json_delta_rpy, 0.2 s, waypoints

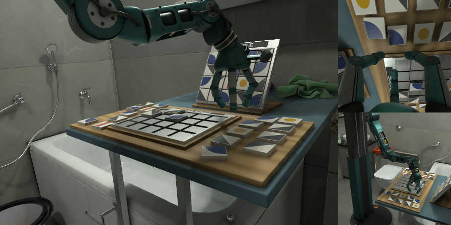R 577 -109 66, 0 -3 -100, -89 45 -1, 53, tips 0 -35 152, 30 18 152, -30 17 152. Base. Camera 43 -473 211, 62 75 -24, 75 -65 -8

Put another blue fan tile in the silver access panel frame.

{"arm": {"position": {"x": 28.8, "y": -39.7, "z": -0.6}, "rotation": {"roll": -0.7, "pitch": -0.3, "yaw": 0.1}, "thumb": {"thumb_x": 0.0, "thumb_y": 0.2, "thumb_z": 0.0}, "index": {"index_x": 0.2, "index_y": 0.0, "index_z": 0.0}, "middle": {"middle_x": 0.3, "middle_y": -0.3, "middle_z": 0.1}}}
